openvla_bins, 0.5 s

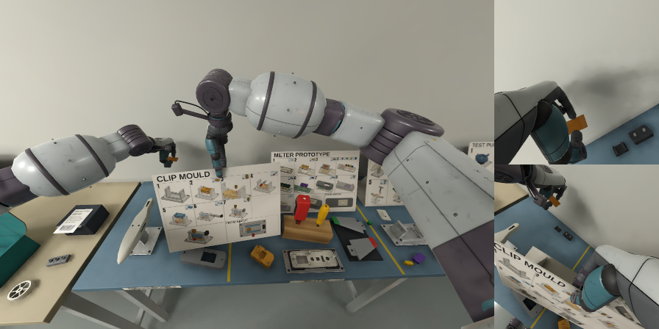R -94 23 548, 7 98 17, -14 -15 98, 0, tips 20 49 153, 28 66 154, 5 67 154. L -366 -21 802, -1 66 75, 4 75 -66, 14, tips 24 -34 133, 26 -82 135, 9 -55 81. Base. Camera 686, 0 -79 -61

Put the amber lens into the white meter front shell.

123 93 168 128 136 135 0 128 128 128 128 128 128 128 128 128 115 87 92 128 128 128 24 128 128 128 128 128 128 128 128 128 128 128 128
